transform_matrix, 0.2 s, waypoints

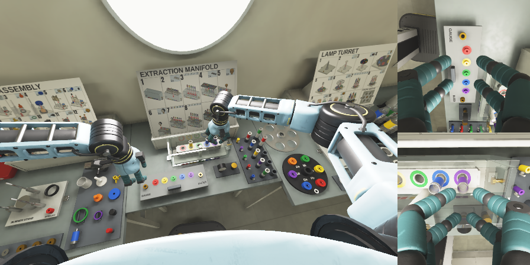R 488 -123 133, 1 -2 -100, 10 -99 3, 20, tips 19 -17 131, 19 19 131, -19 11 129, -19 -11 129. L 332 187 204, 0 0 -100, 99 13 0, 31, tips 19 23 131, 19 -23 131, -19 -23 131, -19 23 131. Base. Head -5 55. Camera 126 -6 717, 57 -5 -82, -9 -100 0
right matrix: 0.994 0.105 0.009 0.488 0.105 -0.994 -0.025 -0.123 0.006 0.025 -1.000 0.133; gripper: 0.020; thumb: 0.019 -0.017 0.131; index: 0.019 0.019 0.131; middle: -0.019 0.011 0.129; ring: -0.019 -0.011 0.129
left matrix: -0.125 0.992 0.000 0.332 0.992 0.125 -0.001 0.187 0.000 0.000 -1.000 0.204; gripper: 0.031; thumb: 0.019 0.023 0.131; index: 0.019 -0.023 0.131; middle: -0.019 -0.023 0.131; ring: -0.019 0.023 0.131
base: 0.000 0.000 0.000
head: -0.089 0.961

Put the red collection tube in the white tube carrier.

right matrix: 0.994 0.105 0.006 0.487 0.106 -0.994 -0.024 -0.150 0.004 0.025 -1.000 0.153; gripper: 0.021; thumb: 0.019 -0.019 0.131; index: 0.019 0.020 0.131; middle: -0.019 0.017 0.131; ring: -0.019 -0.017 0.131
left matrix: -0.125 0.992 0.000 0.332 0.992 0.125 -0.001 0.187 -0.001 0.000 -1.000 0.205; gripper: 0.030
head: -0.092 0.960
